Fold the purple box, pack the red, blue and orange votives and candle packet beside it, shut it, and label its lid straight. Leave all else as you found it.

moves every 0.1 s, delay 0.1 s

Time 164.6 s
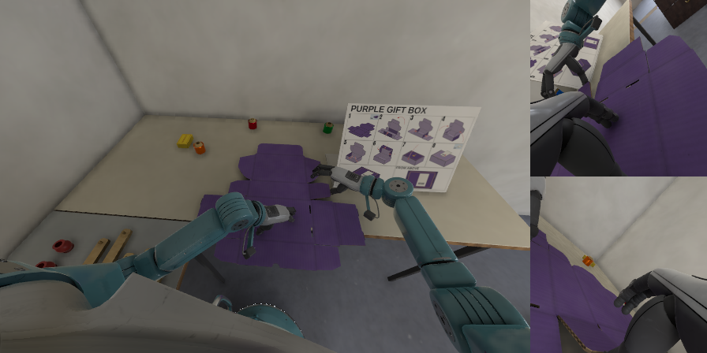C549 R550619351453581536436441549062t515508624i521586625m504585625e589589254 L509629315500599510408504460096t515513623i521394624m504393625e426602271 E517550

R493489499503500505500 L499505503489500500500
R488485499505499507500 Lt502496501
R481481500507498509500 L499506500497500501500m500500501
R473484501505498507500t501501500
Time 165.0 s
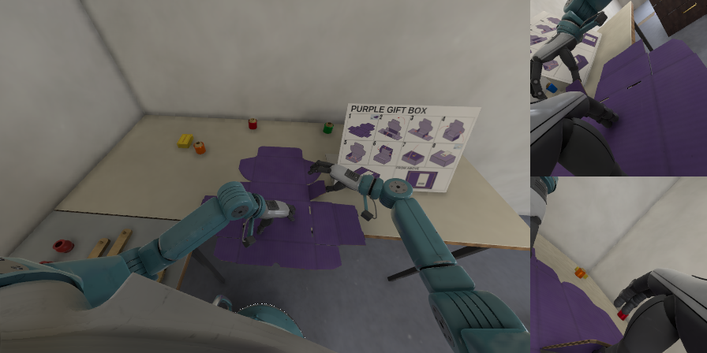C549 R546614351447574540441433545061t516509625i521586625m504585625e588590253 L509629316502600502409502460096t516512623i521394624m505394625e426602273 E517550

R469491503 Lt500498501
R467501503t501501499 Lt500498500
R468510503t500501499
R471518503 Lt500498500m499500501
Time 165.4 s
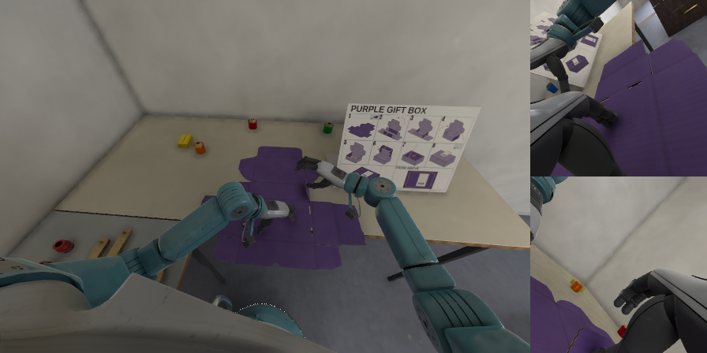C549 R532612352443571542443429542061t516509624i521586625m504585625e581592254 L509629316502600502409503460096t516511623i521394624m505394625e426602273 E517550

R476520502t499500500
R490498500t500499500 L499498501t500497501
R505470498 L499489503t500496501
R520458491 L498487512t500499500
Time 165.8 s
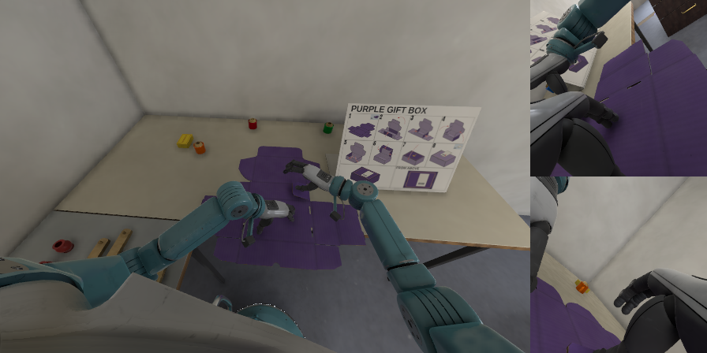C550 R527611352443571542443429542062t516509624i521586625m504585625e579593254 L509627316501600501409501460096t516509623i521394624m504394626e427602274 E517550

R527462482t500499500e534496483 L497491519499499501500t499502500m500500499
R523476470501499501500e530502473 L495497524499498501500t499504500
R514489461502498503500e522507465 L495499526
R505500453502497504500t499500500e513512457 L496502524500498500500
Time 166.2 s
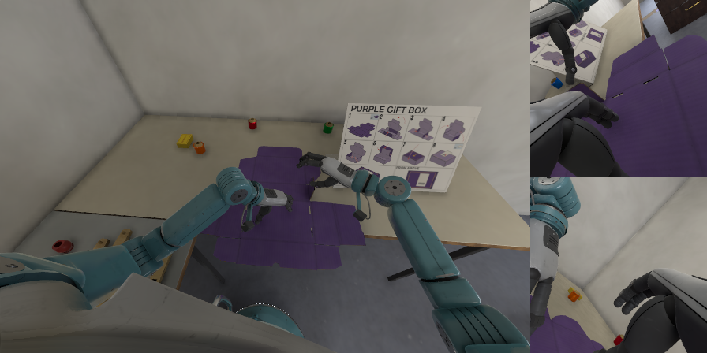C550 R535600340442569542444428541062t516508624i521586625m504585625e591594244 L507624325500600500409500458096t515512623i521394624m504394625e428599280 E517550

R500505449502497504500 L496504520
R497509446502497504500 L498506513
R496509446502497504500 L499506507
R496509446503496504500 L500507502
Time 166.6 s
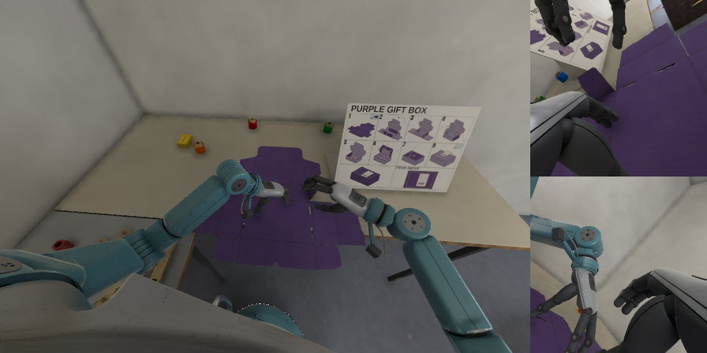C550 R535602318437565542446424536062t515508624i521586625m504585625e593598223 L506626331500600500410500457096t515512623i521394624m504394625e428599282 E517550

R496509446503496504500 L500509500
R496510446502496504500 L500510500
R496509449502497504500 L499510500
R498506467501498503500 L499510499
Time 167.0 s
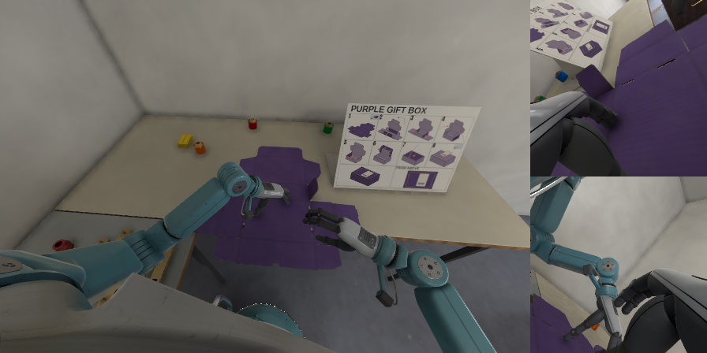C549 R533606296431560541449420531062t515508624i521586625m504585625e592598202 L507629332502600501410502457096t515512623i521394624m504395624e428599282 E517550

R499503488
R500501500500499500500 Lm500499501
hold
Lm500498502
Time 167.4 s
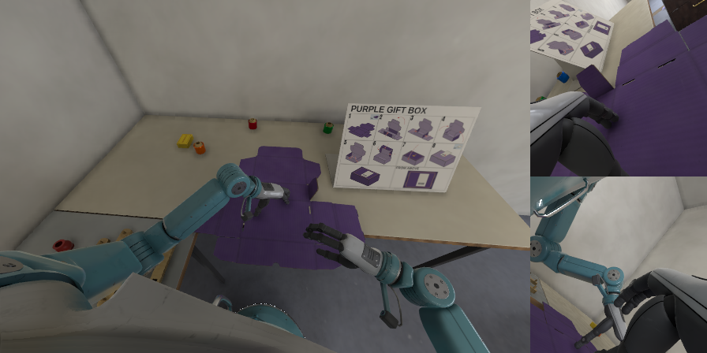C549 R533606293430559541449419530062t515508624i521586625m504585625e591598199 L507629332502600502410503457096t515513623i521394624m504395624e428599281 E517550

Lt501499500
hold
R501501502 Lm500497501
L499510499
hold
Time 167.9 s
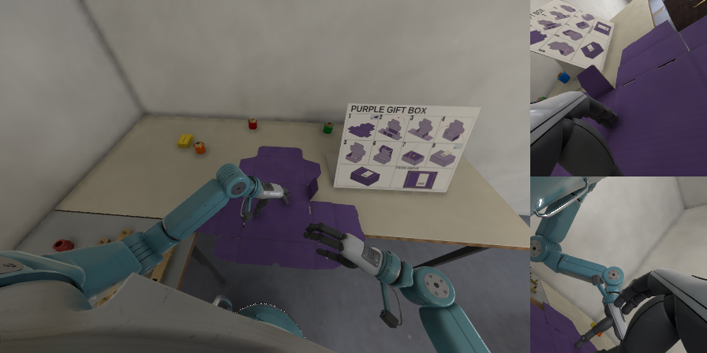C549 R533607293430559541449419530062t515508624i521586625m504585625e591598199 L507629332503600502410503457096t515513622i521394624m504395625e427599281 E517550

Lt501498501m500497501
Lm500496501
hold
R499501499 Lm499496500
R490510487
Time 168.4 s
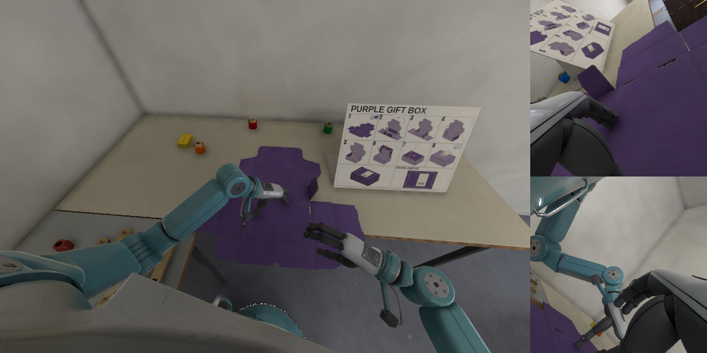C549 R533606293430559541449419530062t515508624i521586625m504585625e591598199 L507628332503600502410504457096t515512623i521394624m505395626e427599281 E517550

R480520473
R476529469e482499472 Lm499495500
R479534476e481500479 Lt501498500
R486538490e481505494
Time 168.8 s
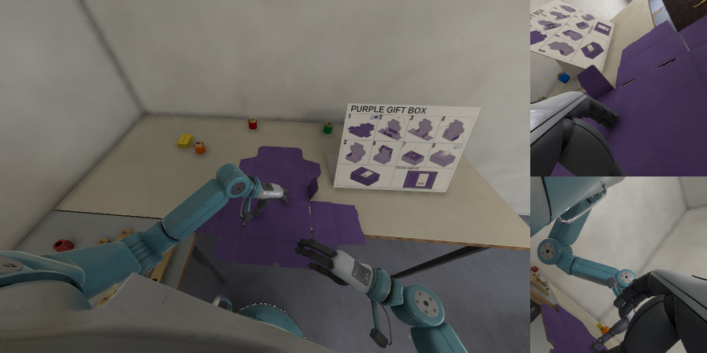C549 R525615283430559541449419530062t515508624i521586625m504585625e584598189 L507629332502600502410503457096t515512623i521394624m504394625e427599281 E517550

R493537504e483509508
R498524516e491509518
R501507522e499507521 Lt501497501
R502490519499500499500 Lt501496501m499495500
